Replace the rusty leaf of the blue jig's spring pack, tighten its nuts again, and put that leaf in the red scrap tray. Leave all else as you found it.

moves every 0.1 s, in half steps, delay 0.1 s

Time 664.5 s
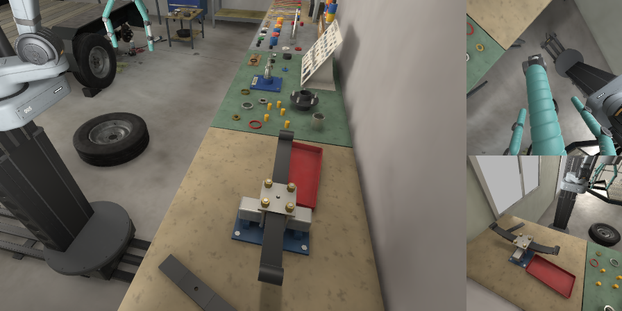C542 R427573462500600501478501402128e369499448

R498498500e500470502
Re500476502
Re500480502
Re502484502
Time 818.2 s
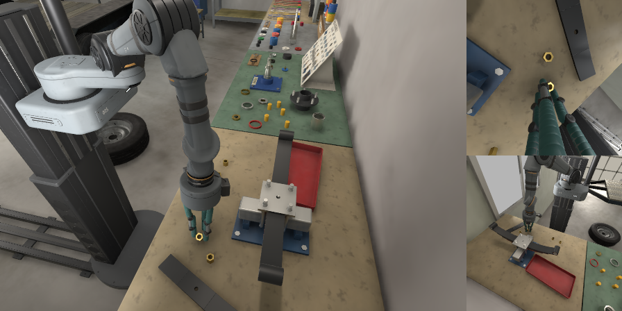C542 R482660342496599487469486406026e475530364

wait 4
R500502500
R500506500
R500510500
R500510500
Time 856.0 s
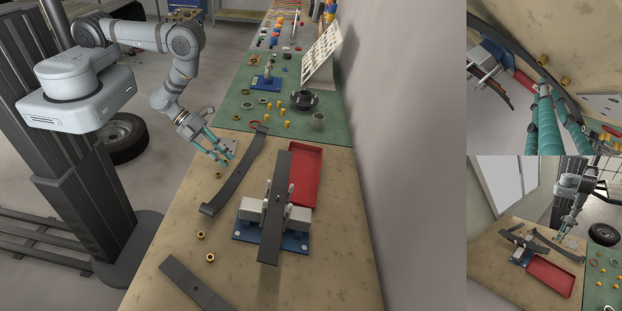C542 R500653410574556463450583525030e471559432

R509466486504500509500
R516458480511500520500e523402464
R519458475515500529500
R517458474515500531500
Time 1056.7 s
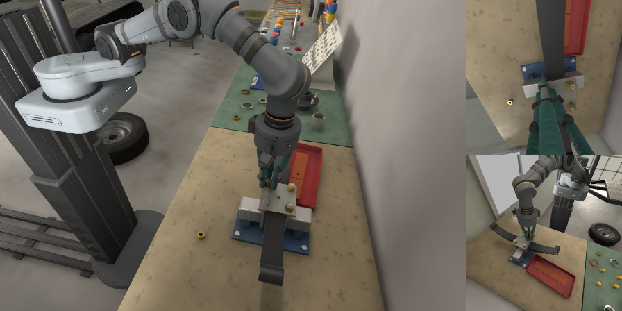C542 R529627360501600500593499537020e482532391

hold
hold
R498500500500536500500
R498500500500572500500
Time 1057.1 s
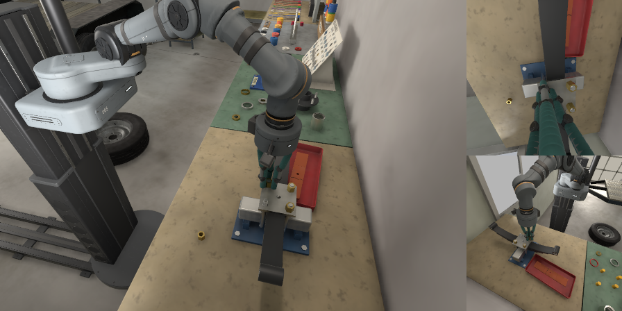C542 R529627360501600500594499534019e482532391

R498500500500594500500
R500500500500604500500e499518504
R500500500500608502500
R500500500498610500500
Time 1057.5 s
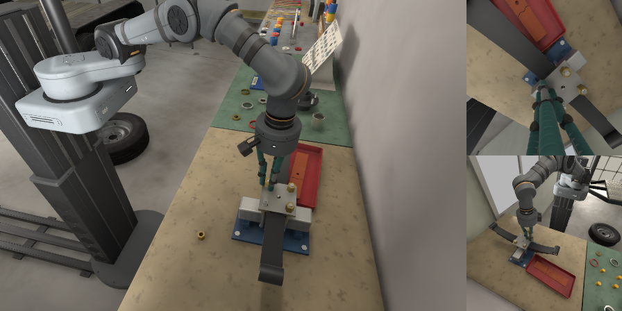C542 R529627360501600500593499463018e482534392

R498500500498610500500
R498500500500610500500e498516502
R498500500500610500500
R498500500500610500500
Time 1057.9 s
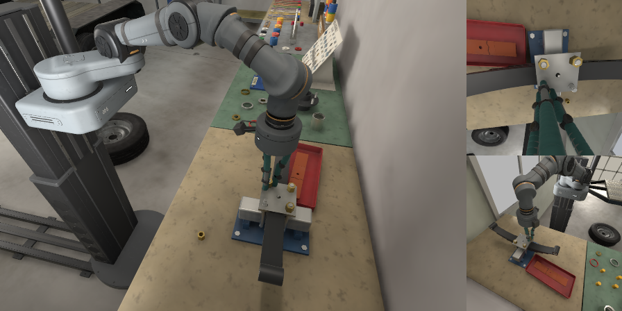C542 R529627360500600500534500406018e482537393

R498500500500610500500e498522502
R498500500498610500500
R498500500498610500500
R498500500500610500500
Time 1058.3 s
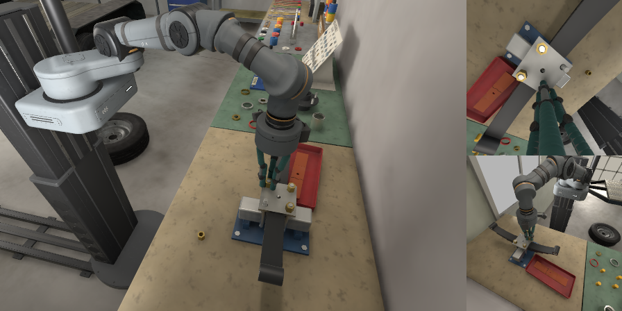C542 R529627360500600500445499417018e481542394

R498500500500610500500
R498500500500610500500e500522500
R500500500498610500500
R500500500498610500500
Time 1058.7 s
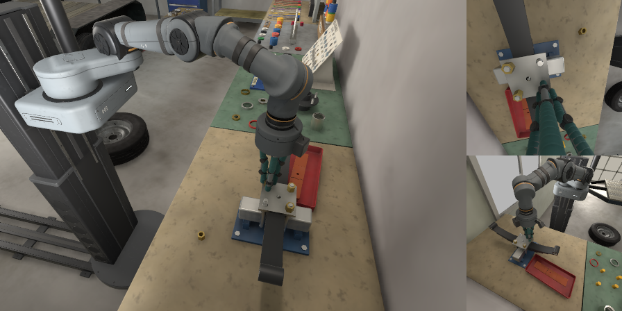C542 R529627360500600500403500475018e481545394

R500500500498610500500
R500500500500610500500e498520500
R500500500500610500500
R500500500498610500500
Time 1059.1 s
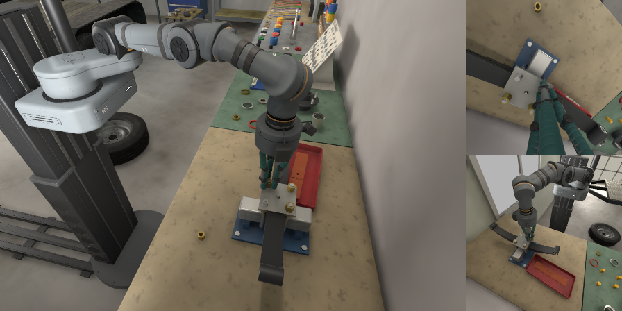C542 R529627360500600501423500564018e481550394

R500500500498610500500
R500500500498608500500
R500500500500598500500e500526500
R500500500500582500510
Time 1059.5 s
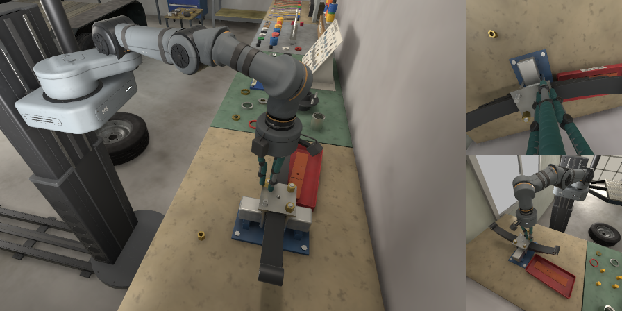C542 R529627360500600500483500599018e481552395

R500500500500546500500
R500500500500506500500
R500500500500466500500
R500500500500436500500
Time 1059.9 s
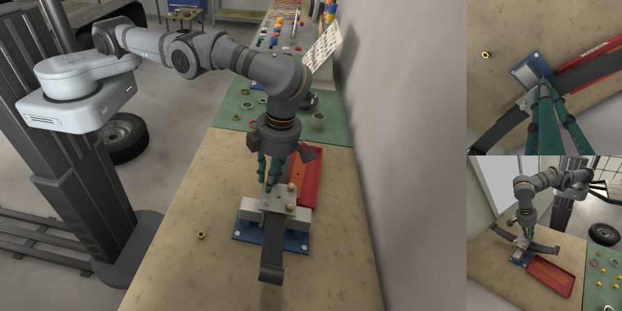C542 R529627360500600500507500600029e480555395

R500500500500412500500
R500500500500396500500
R500500500500390500500e498484502
R500500500502390500500
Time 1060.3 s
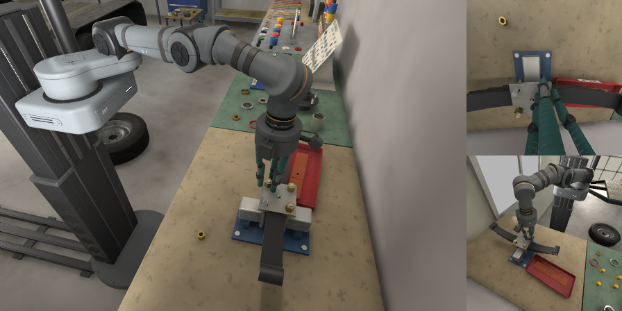C542 R529627360500600500441500581028e481551395

R500500500502390500500
R500500498500390500500
R500500500500390500500e498484502
R500500502502390500500
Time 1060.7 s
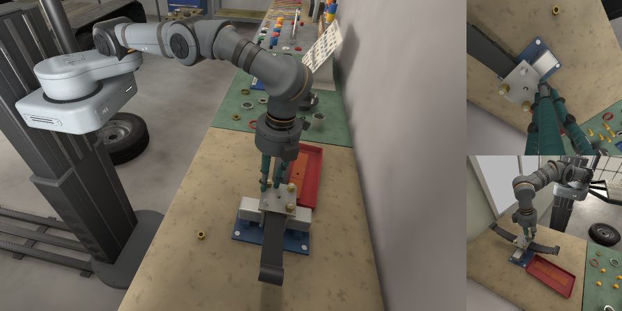C542 R529627360500600500401500511028e481547394

R500498500502390500500
R500498498500390500500
R500500498500390500500e500486500
R500500502502390500500
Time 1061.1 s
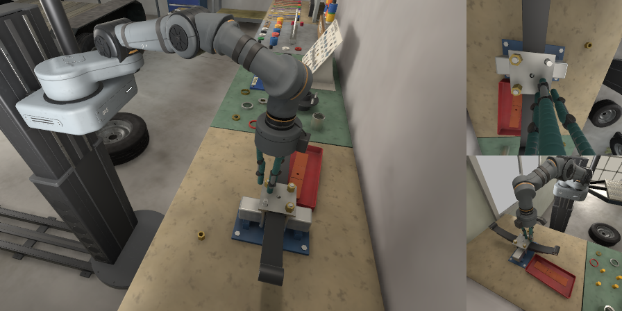C542 R528627360500600500426500433028e481543394

R500500500502392500500
R500500498500390500500
R500500500500390500500e500486500
R500500502500390500500
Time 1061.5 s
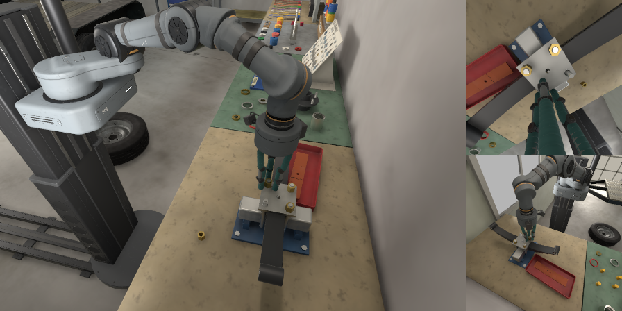C542 R529627360500600499510499400028e481538393

R500500500500390502500
R500500500500390502500e503488497
R500500498502390500500
R500500500502390500500
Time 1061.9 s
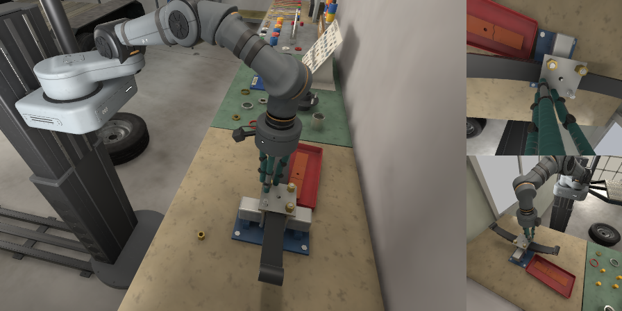C542 R529627360500600500581500441028e482535393

R500498500500392500500
R500500500500394500500e502490498
R500500500502404500500
R498500500502422500480
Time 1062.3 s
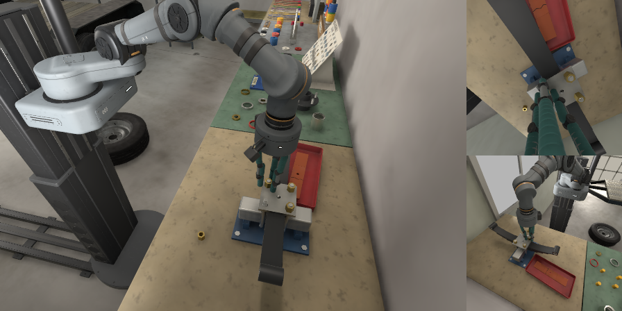C542 R529627360500600500600500507028e482533392

R500500500500452500500
R500500500500478500500
hold
hold
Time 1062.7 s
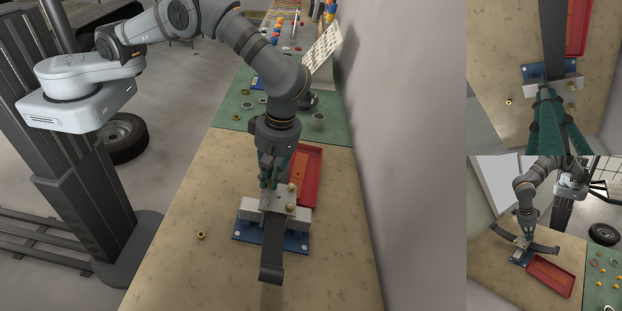C542 R529627360501600500593499538019e482531391

hold
hold
hold
R498500500500532500500
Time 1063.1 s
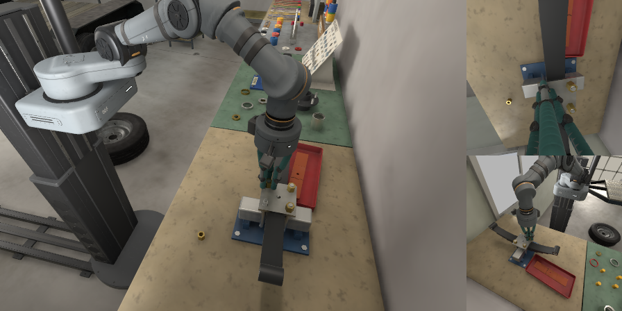C542 R529627360501600500593499537018e482531391

R498500500498568500500e501514506
R498500500498590500500
R498500500500602500500
R498500500500608500500
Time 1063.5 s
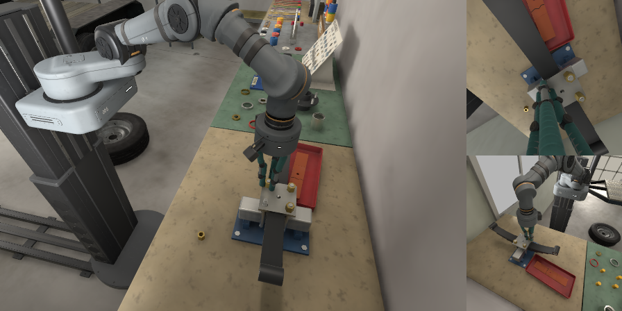C542 R529627360501600500597499475018e482534392

R500500500500610500500e499516504
R500500500500610500500
R498500500500610500500
R498500500498610502500e499520506
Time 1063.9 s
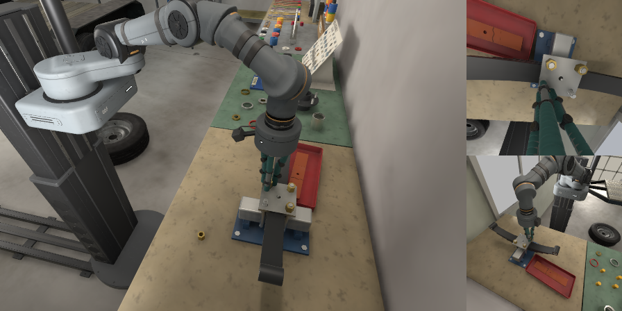C542 R529627360501600500556499417018e482536393

R498500500498610502500
R498500500498610500500
R498500500500610500500
R498500500500610500500e497520503
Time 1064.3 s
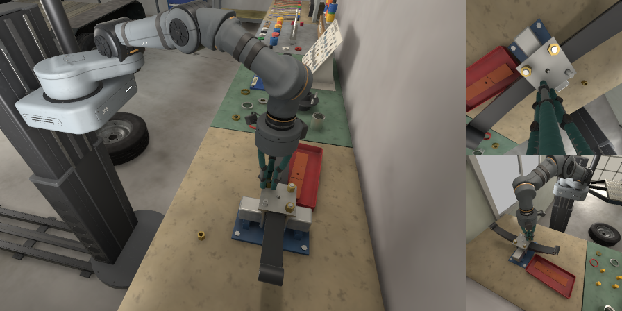C542 R529627360500600500475500403018e482540394

R498500500498610500500
R498500500498610500500
R498500500498610500500
R498500500498610500500e497520505
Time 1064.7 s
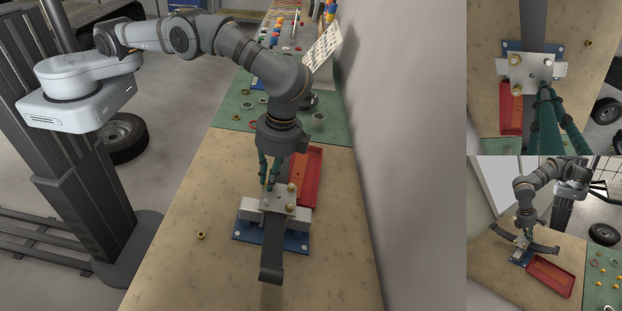C542 R529627360500600500412500453018e481544394

R498500500498608500500
R498500500498596500500
R498498500498584500500
R500498500498572500500
